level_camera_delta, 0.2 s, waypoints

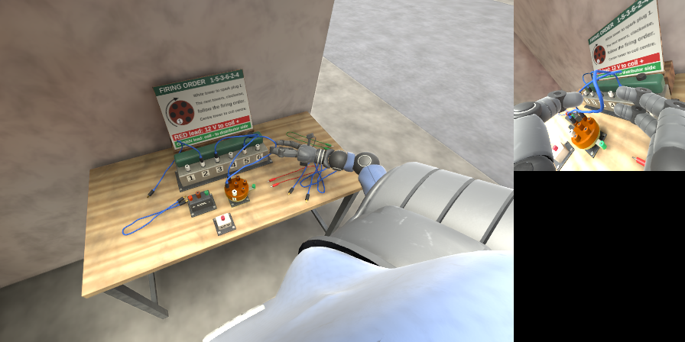R 67 667 689, -92 10 38, 37 53 76, 49, tips 0 -37 160, 15 35 161, -15 35 162. Base. Head -38 50. Camera 900, 0 77 64, 100 0 0

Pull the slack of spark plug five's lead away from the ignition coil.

R494500502500500498491t500504498i500496498m500496498 B500500499 E501500
